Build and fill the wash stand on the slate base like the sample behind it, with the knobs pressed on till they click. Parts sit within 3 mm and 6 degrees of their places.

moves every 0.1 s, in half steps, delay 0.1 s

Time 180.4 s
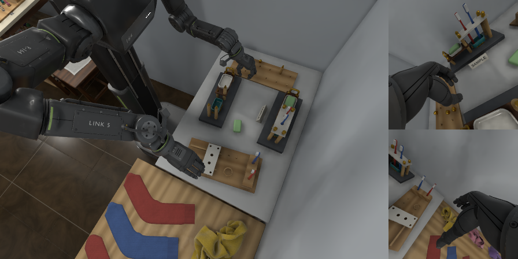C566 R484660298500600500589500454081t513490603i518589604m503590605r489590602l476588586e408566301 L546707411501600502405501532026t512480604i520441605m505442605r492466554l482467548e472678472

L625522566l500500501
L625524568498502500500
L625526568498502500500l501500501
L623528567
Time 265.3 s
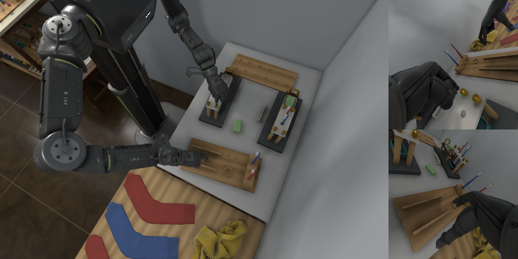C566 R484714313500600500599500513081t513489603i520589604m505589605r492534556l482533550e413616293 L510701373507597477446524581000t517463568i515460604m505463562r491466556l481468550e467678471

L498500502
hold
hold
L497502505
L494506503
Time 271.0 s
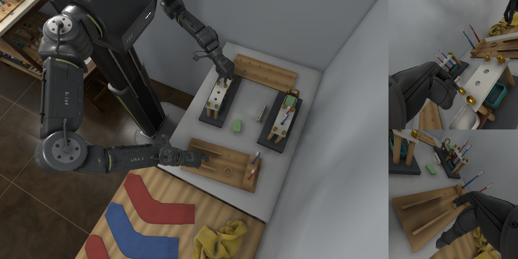C566 R485714313500600501599500513081t513489603i520589604m505589605r492534556l482533550e413616293 L520702400512597478431524568000t517463568i514460605m505463562r491466556l481468550e461674491

L461494521
L476508514i500499500
L491514506
Li500499500
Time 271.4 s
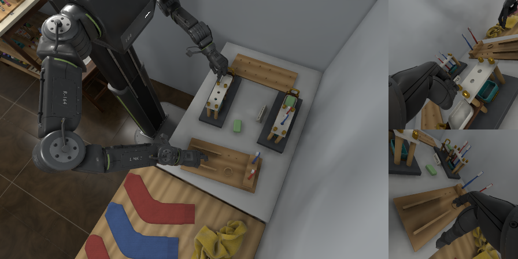C566 R484713313500600500599500513081t513489603i520589604m505589605r492534556l482533550e413616293 L513700403513597478431524568000t517463568i515462604m505463562r491466556l481468550e456673494

L498506502i500499500
Li499497501
hold
Li500499501
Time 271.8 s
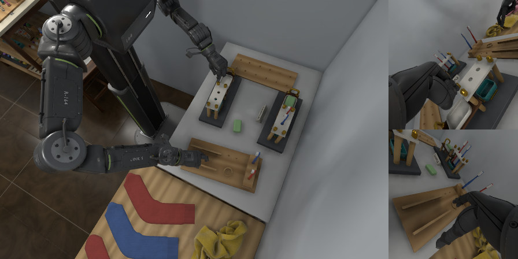C566 R484714313500600500599500513081t513489603i520589604m505589605r492534556l482533550e413616293 L513701403512597478431524568000t517463568i515462604m505463562r491466556l481468550e455673494

L500500502i500499500
Li500499500
hold
hold
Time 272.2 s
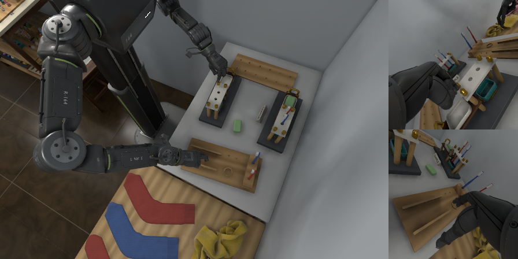C566 R484714313500600500599500513081t513489603i520589604m505589605r492534556l482533550e413616293 L513701403512597478431524568000t517463568i515460604m505463562r491466556l481468550e455673494

L498504500
L496508501
L496512501
L496514503
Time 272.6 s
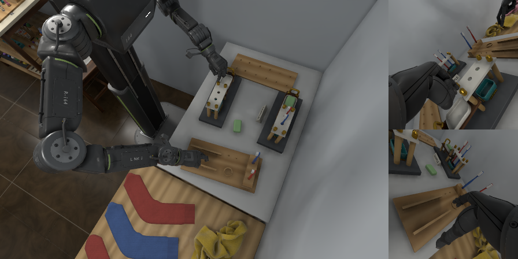C566 R484714313500600500599500513081t513489603i520589604m505589605r492534556l482533550e413616293 L513702403512597478431524568000t517463568i515460604m505463562r491466556l481468550e455673494

L498518502
L498520502
L498526502
L498532502i499497501
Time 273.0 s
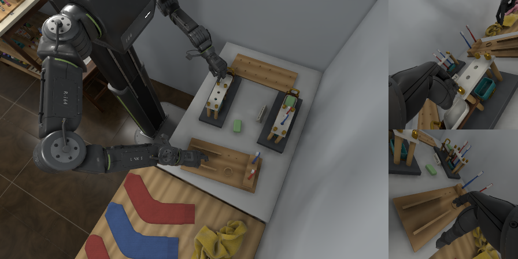C566 R484714313500600500599500513081t513489603i520589604m505589605r492534556l482533550e413616293 L513704403513597478431525568000t517463568i515460604m505463562r491466556l481468550e455673494

L499534504
L501534504
hold
L502534502
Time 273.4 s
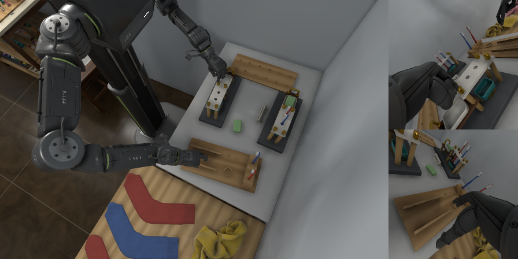C566 R484713313500600500599500513081t513489603i520589604m505589605r492534556l482533550e413616293 L513704403514596476431527568000t517463568i514458605m505463562r491466556l481468550e454672494

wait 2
L499536504i500499500
L497536507i500499500
hold
Li501505498
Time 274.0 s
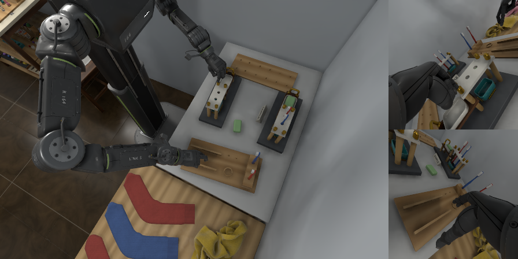C566 R484713313500600500599500513081t513489603i520589604m505589605r492534556l482533550e413616293 L512704403514596476432527568000t517463568i514456605m505463562r491466556l481468550e454672495

L506536499i501507498
L510536496
L510536496i501507497
Li501503499
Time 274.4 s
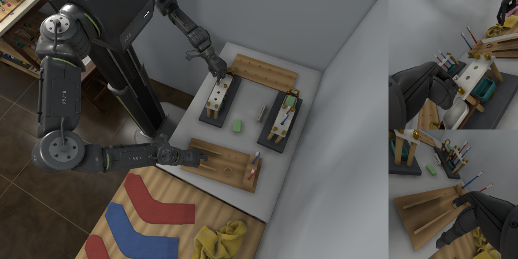C566 R484713313500600500599500513081t513489603i520589604m505589605r492534556l482533550e413616293 L513704403514596476432527568000t517463568i515460604m505463562r491466556l481468550e454673494

L501536504i501503499
L497536507i500501500
L495534509i500499500
Li499496502
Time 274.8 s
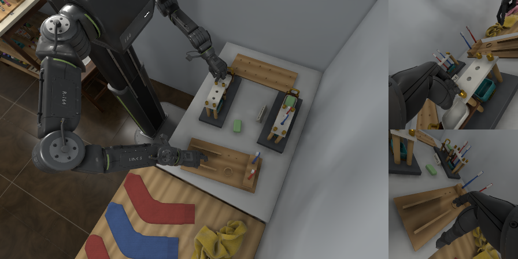C566 R484714313500600500599500513081t513489603i520589604m505589605r492534556l482533550e413616293 L513705402513596477431526568000t517463567i517472598m505463562r491466556l481468550e455673494

hold
Li498492505
Li498491506
Li497487508
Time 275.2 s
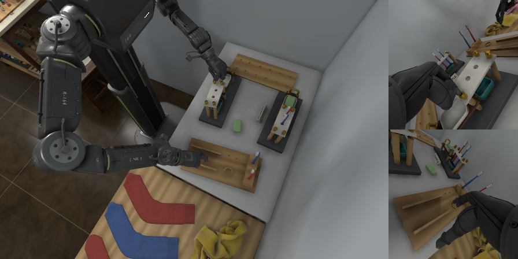C566 R484714313500600500599500513081t513489603i520589604m505589605r492534556l482533550e413616293 L513706403512597478431524568000t517463567i518477594m505463562r491466556l481468550e455673494

Li497489508
Li497487509
hold
L503520506
L503516506i497486510
